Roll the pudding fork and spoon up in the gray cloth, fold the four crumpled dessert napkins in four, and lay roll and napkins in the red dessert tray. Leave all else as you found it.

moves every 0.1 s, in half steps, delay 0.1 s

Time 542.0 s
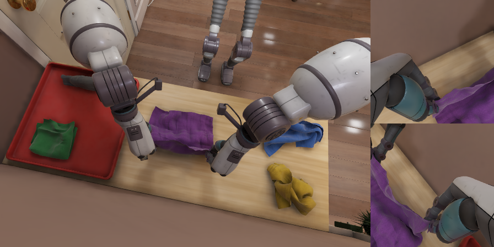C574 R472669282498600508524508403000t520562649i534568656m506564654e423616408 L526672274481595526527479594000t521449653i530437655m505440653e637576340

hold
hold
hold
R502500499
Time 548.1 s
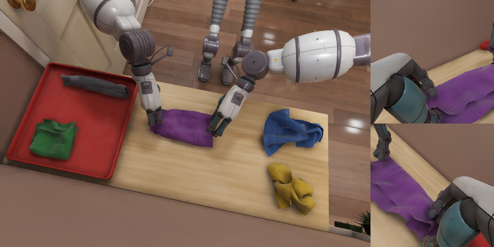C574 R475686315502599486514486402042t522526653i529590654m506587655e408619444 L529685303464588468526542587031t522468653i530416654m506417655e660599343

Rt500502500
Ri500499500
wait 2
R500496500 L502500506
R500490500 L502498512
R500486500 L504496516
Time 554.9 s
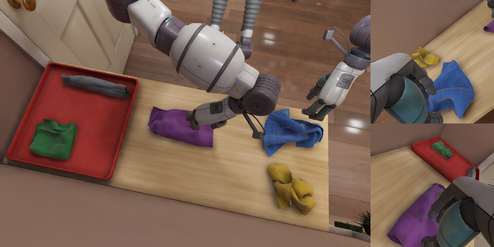C574 R521676300500600500400500504038t522528653i529587654m506587654e462606370 L612664317500600500531500595038t521471653i530413654m506413655e721577387

R502522499500506500500e509494495
R503524501500506500500e509492495
R503526501e509494495
R502526499502504499500e511494494
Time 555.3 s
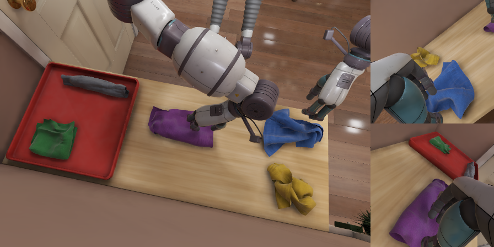C574 R522681300500600500400500509038t522528653i529587654m506587654e465604368 L612664317500600500531500595038t521471653i530413654m506413655e721577387

R502526499502504499500e511494494
R502522499500506500500e511490494
R503520501e509490495
R502514499e507488495
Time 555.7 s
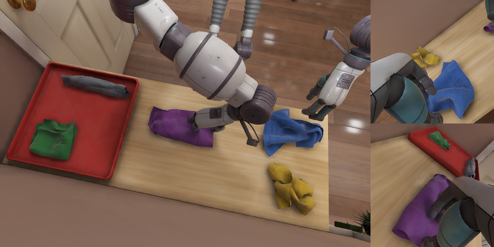C574 R522686300500600500401500512038t522528653i529587654m506587654e466604367 L612664317500600500531500595038t521471653i530413654m506413655e721577387

Re505492496
hold
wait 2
R498502501
R500506500
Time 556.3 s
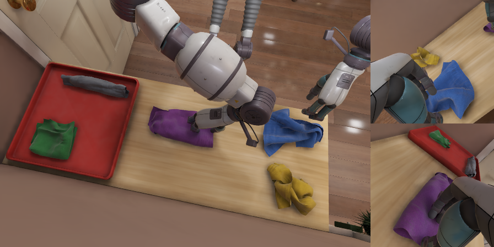C574 R522687300500600500401500512038t522528653i529587654m506587654e467602366 L612664317500600500531500595038t521471653i530413654m506413655e721577387

R500508500
R500510500
R500508500500502500500
R500510500
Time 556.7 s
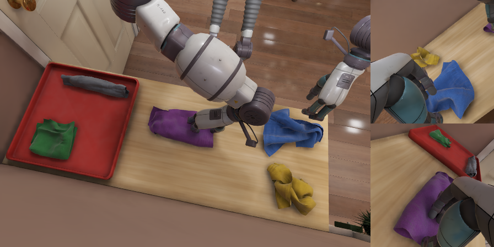C574 R522688300500600500401500512038t522528653i529587654m506587654e467603366 L612664317500600500531500595038t521471653i530413654m506413655e721577387

hold
Ri501500500
R498508501
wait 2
R500508500t499501500i500500501
hold
Rm499501500
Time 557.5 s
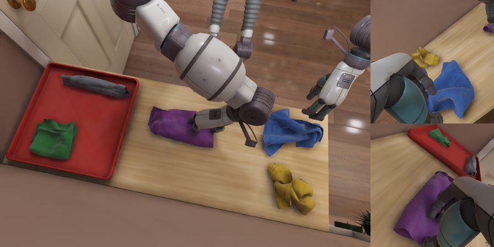C574 R522688300500600500401500513038t522528653i530587654m506587654e467603366 L612664317500600500531500595038t521471653i530413654m506413655e721577387

hold
Ri500501500
R500508500501500502500
Rm501499500
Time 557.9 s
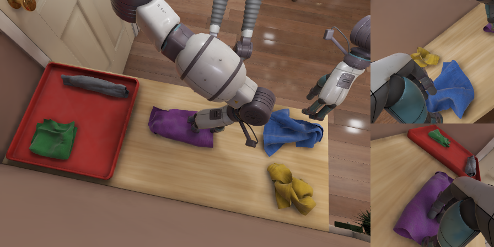C574 R522688300500600500401500513038t521529653i530586655m505588654e468603366 L612664317500600500531500595038t521471653i530413654m506413655e721577387

Rt500500499
R498510501
hold
R500508500
Rt501501500
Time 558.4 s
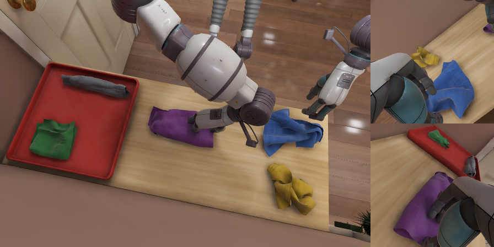C574 R522688300499600500401499513038t521528653i530587655m506587654e468603366 L612664317500600500531500595038t521471653i530413654m506413655e721577387

Rt501501501i499501500m500501500
hold
hold
hold
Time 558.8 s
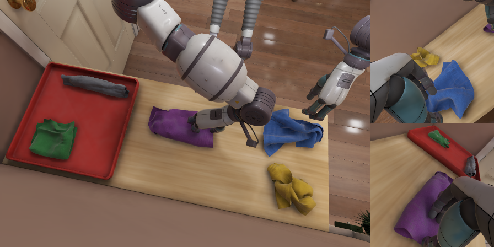C574 R522688300499600500401499513038t521529653i529587655m506588654e468603366 L612664317500600500531500595038t521471653i530413654m506413655e721577387

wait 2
R498508501502500499500i501500500
Rt501499500
R498510501
R498510501500500500500
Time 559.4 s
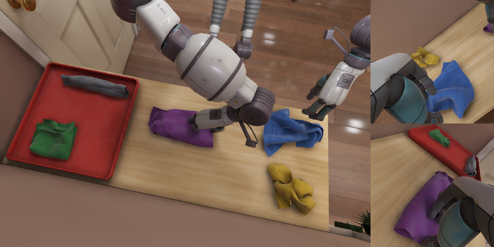C574 R522688300500600500401500513038t521529653i530587655m506588654e467603366 L612664317500600500531500595038t521471653i530413654m506413655e721577387

R500508500
hold
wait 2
Rt500503500i500497500m500497500
Rt500504500i500496500m500496500
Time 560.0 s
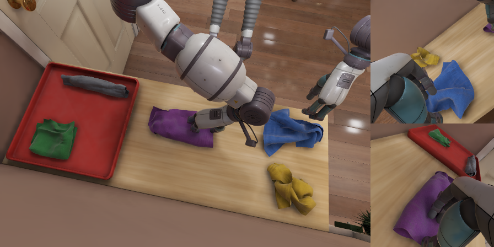C574 R522688300500600500401500513038t522529653i530587654m506588654e467603366 L612664317500600500531500595038t521471653i530413654m506413655e721577387

Rm500496500
Rt500505500i500495500m500495500
Rt500505500i500495500m500496500
R498510501t500505500i500495500m500496500
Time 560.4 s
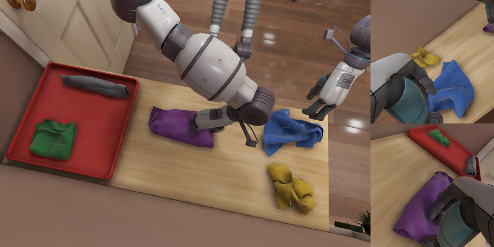C574 R522688300500600500401500513031t521531653i530583655m506582654e467603366 L612664317500600500531500595038t521471653i530413654m506413655e721577387

Rt500505500i500495500m500495500
R498508501t500506500i500495500
Rt500506500i500495500m500495500
Rt500507499i500495500m500495500
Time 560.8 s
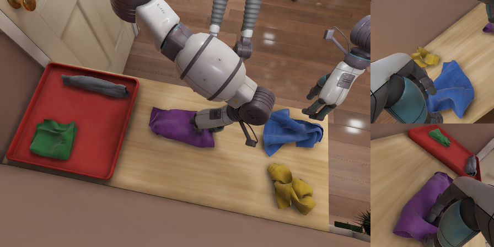C574 R522688300500600500401500513022t521535654i530578655m506577654e467603366 L612664317500600500531500595038t521471653i530413654m506413655e721577387

Rt500507499i500494500m500495500
Rt500507499i500494500m500495500
Rt500505500i500494500m500495500
Rt500504500i500494500m500495500
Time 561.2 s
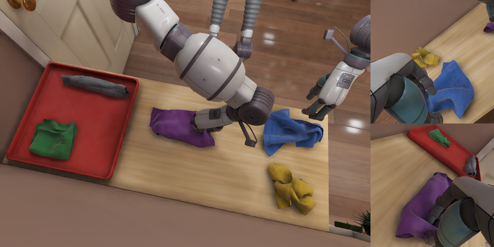C574 R522688300500600500401500513010t521541653i530572655m506571654e467603366 L611664317500600500531500595038t521471653i530413654m506413655e721577387

Rt500505500i500499499m500495500
R502510499t500506500m500495500
Rt500507500m500495500
R500508500t501507500m500495500
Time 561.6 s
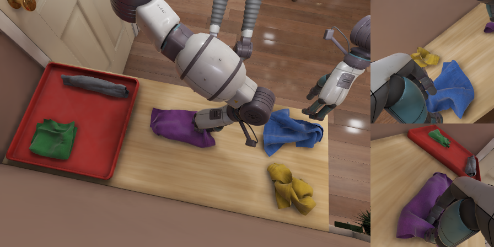C574 R522688300500600500401500513004t521544654i530571655m506565655e467603366 L612664317500600500531500595038t521471653i530413654m506413655e721577387

Rt501508499m500495499
Rt501509499m500496499
Rt501511497i500496499m500497498
Rt503524491i499488496m500493496
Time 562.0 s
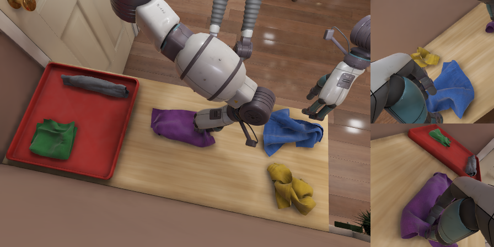C574 R522688300500600500401500513000t521547655i530571654m506563655e467603366 L612664317500600500531500595038t521471653i530413654m506413655e721577387

Rt504535485i499480492m501488494
Rt505537482i499478490m501487493
hold
hold
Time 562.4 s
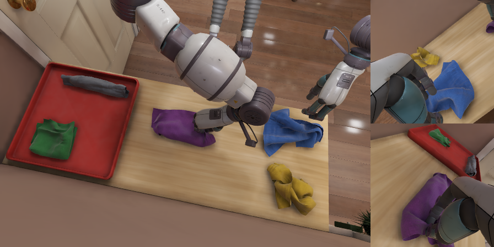C574 R522688300500600500401500513000t521551653i529569654m504562654e467603366 L612664317500600500531500595038t521471653i530413654m506413655e721577387

R500508500
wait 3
R497498499e498490501
R496494499500498500500e499478498
R491484499500496500500e497468499
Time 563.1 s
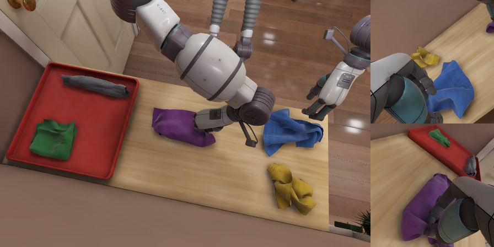C574 R522688300500600500401500513000t521551653i529570654m503561654e467602366 L612664317500600500531500595038t521471653i530413654m506413655e721577387

R491476499500496500500e492464503
R489466498500496500500e492464503
R490468502502496499500e494460502
R489464500500496500500e493448505
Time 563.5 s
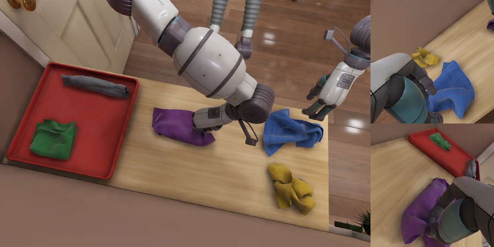C574 R520683299500600500400500510000t521552653i529570654m503561654e466594367 L612664317500600500531500595038t521471653i530413654m506413655e721577387

R489462498500496500500e495452504
R489462498500496500500e488466509
R489466500502496499500e486478509
R489468498500496500500e488476509 L500500500
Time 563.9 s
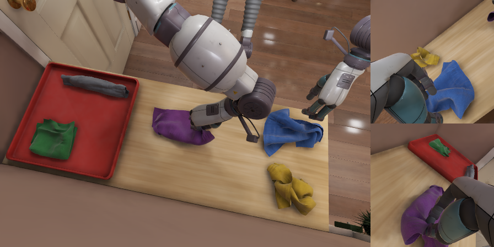C574 R518677299500600500400500507000t521552653i529570654m503561654e465587368 L612664317500600500531500595038t521471653i530413654m506413655e721577387

R489472498500496500500
R493476498500496500500
R496480499
R498490501
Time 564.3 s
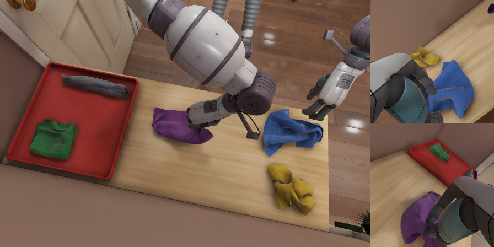C574 R516670299500600500400500504000t521552653i529570654m503561654e462583369 L612664317500600500531500595038t521471653i530413654m506413655e721577388

R498496501
hold
hold
hold
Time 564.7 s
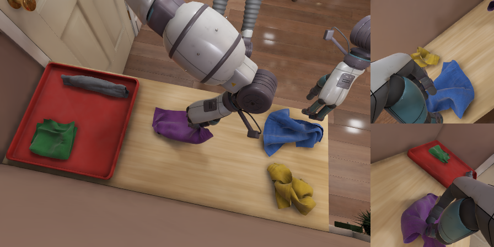C574 R516669299500600500400500504000t521552653i529570654m503561654e462582370 L612664317500600500531500595038t521471653i530413654m506413655e721577388

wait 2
R496492499500498500500e497488503
R491482499502496499500e498470505
R487470498501494497500e495452508
R483464500501494497500e491458512
R481460501499494498500e486468514
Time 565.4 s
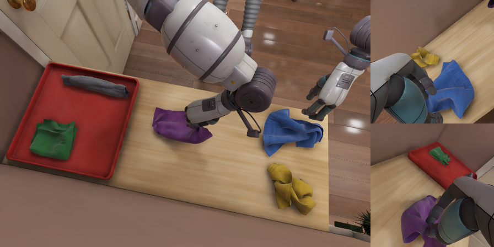C574 R514666299501600501400501501000t521552653i529570654m503561654e461577370 L612664317500600500531500595038t521471653i530413654m506413655e721578388

R479462501502494499500
R480458499502494499500
R480458497501494497500
R478454497501492497500
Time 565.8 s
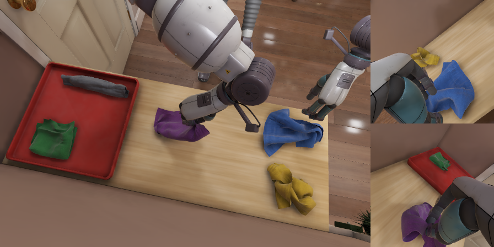C574 R510658299501600502400501497000t521552653i529570654m503561654e458572374 L612664317500600500531500595038t521471653i530413654m506413655e721577387

R477454500501492497500
R477454500502492499500e479474523
R476456498502492499500e482472521
R476460498502490499500e480476522
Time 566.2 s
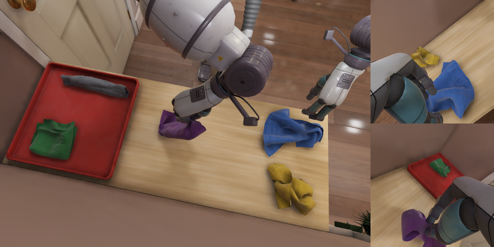C574 R506649299503600502400503492000t521552653i529570654m503561654e453567378 L612664317500600500531500595038t521471653i530413654m506413655e721577387

R478458497501490497500e479478523
R477464500501490497500
R477466500501490497500
R475472501502490499500
